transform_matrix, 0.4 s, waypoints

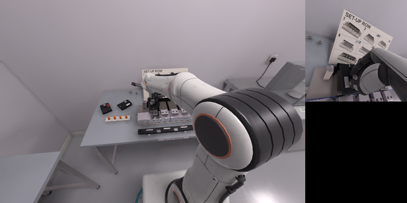R 625 72 968, 8 4 -100, 88 -48 5, 7, tips 22 52 176, 34 82 178, 9 78 178, -14 59 84, -31 58 76. Base. Head -6 42. Camera 24 148 1500, 74 -8 -67, -10 -99 0
matrix: 0.473 0.878 0.077 0.625 0.878 -0.476 0.036 0.072 0.068 0.050 -0.996 0.968; gripper: 0.007; thumb: 0.022 0.052 0.176; index: 0.034 0.082 0.178; middle: 0.009 0.078 0.178; ring: -0.014 0.059 0.084; little: -0.031 0.058 0.076
base: 0.000 0.000 0.000
head: -0.104 0.733

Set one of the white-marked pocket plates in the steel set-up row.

matrix: 0.667 0.740 0.084 0.626 0.742 -0.670 0.012 0.081 0.065 0.054 -0.996 0.966; gripper: 0.000; thumb: 0.023 0.059 0.174; index: 0.032 0.076 0.176; middle: 0.009 0.076 0.177; ring: -0.015 0.060 0.080; little: -0.031 0.059 0.073
